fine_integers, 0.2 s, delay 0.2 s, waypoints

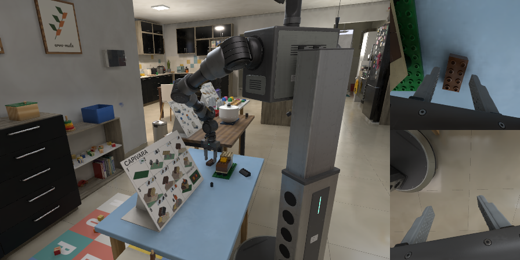R 241 -380 142, 0 0 -100, 78 -63 0, 74. L 427 169 32, 0 0 -100, 88 48 0, 51. Base. Camera -670 797 619, 86 -41 -30, -44 -90 -3
24059,-38009,14170,-28326,-13544,-1,7437,42705,16925,3237,-15984,-27041,-28,5137,0,0,0

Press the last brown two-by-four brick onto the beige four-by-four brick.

23963,-38055,14156,-28331,-13545,-4,7437,42618,16866,1915,-15960,-27129,-48,0,21,1,0
